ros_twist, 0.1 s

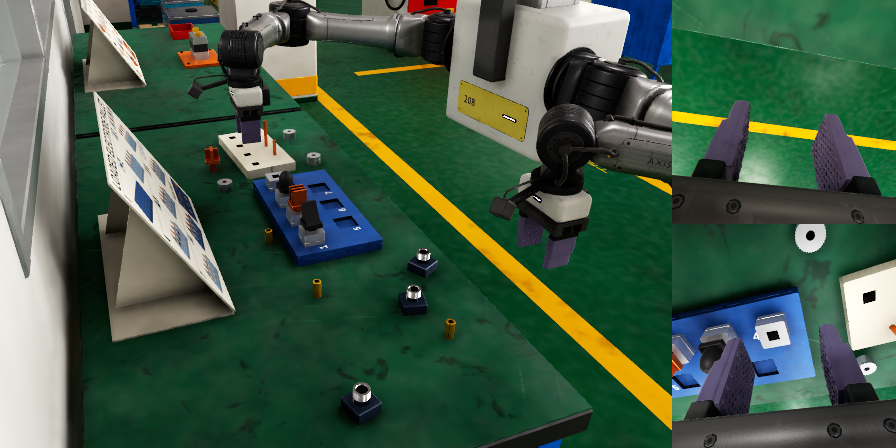R 532 -242 148, 0 1 -100, -19 -98 -1, 54. L 322 391 149, 0 0 -100, -14 -99 0, 52. Base. Camera 951 906 630, -42 -76 -51, -88 48 0

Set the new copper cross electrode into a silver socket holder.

right_twist: {linear: {x: 0.068, y: -0.246, z: -0.055}, angular: {x: -0.01, y: -0.02, z: -0.11}}
right_gripper: {position: 0.054}
left_twist: {linear: {x: 0.000, y: 0.000, z: 0.000}, angular: {x: 0.00, y: 0.00, z: 0.00}}
left_gripper: {position: 0.052}
cmd_vel: {linear: {x: 0.000, y: 0.000}, angular: {z: 0.00}}
